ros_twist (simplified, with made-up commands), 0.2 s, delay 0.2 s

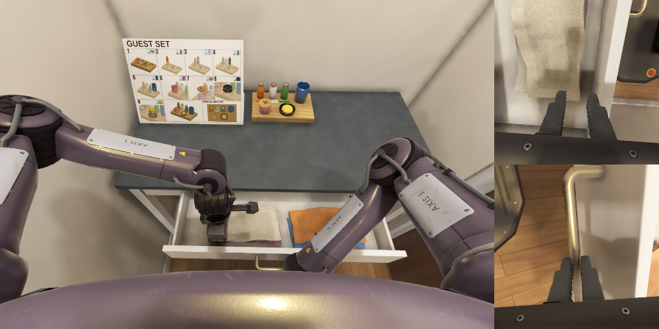R 223 -124 724, 46 -2 -89, 89 -1 46, 10. L 322 74 828, 0 0 -100, -100 2 0, 24. Base. Head 0 57. Camera 120 1 1488, 54 0 -84, 0 -100 0

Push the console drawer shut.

right_twist: {linear: {x: 0.080, y: -0.002, z: 0.000}, angular: {x: 0.00, y: 0.00, z: 0.00}}
right_gripper: {position: 0.000}
left_twist: {linear: {x: 0.000, y: 0.000, z: 0.000}, angular: {x: 0.00, y: 0.00, z: 0.00}}
left_gripper: {position: 0.024}
cmd_vel: {linear: {x: 0.000, y: 0.000}, angular: {z: 0.00}}
head: {pan: 0.00, tilt: 0.00}
